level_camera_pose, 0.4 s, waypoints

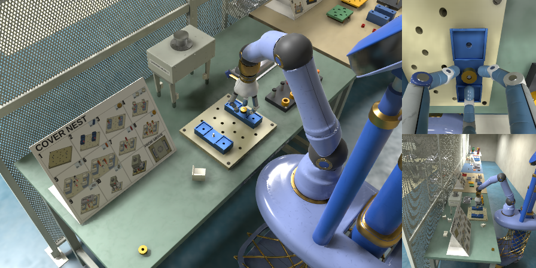R 167 1083 1049, 0 100 -1, 96 1 27, 36, tips 0 -26 147, 22 13 147, -22 13 147. Base. Camera 1146, 0 76 65, 100 0 0
R542771512500600499596501527036t500500500i500500500m500500500 B500500500

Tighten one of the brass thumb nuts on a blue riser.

R542772512500600499594500535035t500500499m500500499
